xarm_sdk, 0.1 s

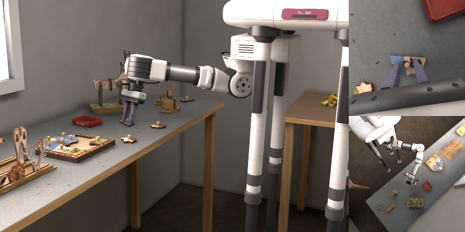R 739 -40 877, 10 31 -95, 96 -29 1, 30. Base. Camera -262 1586 1385, 42 -87 -25, -90 -43 1
arm.set_servo_cartesian([738.5, -40.3, 876.6, 179.6, -18.7, 73.0])
arm.set_gripper_position(235)
base.move(0.0, 0.0, 0.0)

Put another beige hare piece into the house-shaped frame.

arm.set_servo_cartesian([738.7, -40.2, 876.4, 179.6, -18.7, 73.0])
arm.set_gripper_position(3)
base.move(0.0, 0.2, 0.0)
